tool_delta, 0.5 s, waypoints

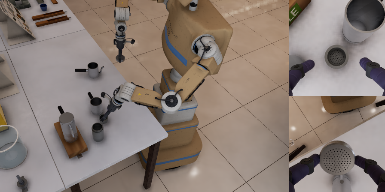R -76 1059 1281, 0 100 0, 1 0 -100, 53, tips 0 -35 146, 0 35 146. L -130 1128 878, -43 89 14, 33 0 95, 74, tips 0 46 146, 0 -45 147. Base. Camera 1965, 5 74 67, 100 -7 0

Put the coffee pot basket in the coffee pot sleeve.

R500500500500500500485t500518496i500472493 L488500551500500499501t500500500i500500500 B500500500
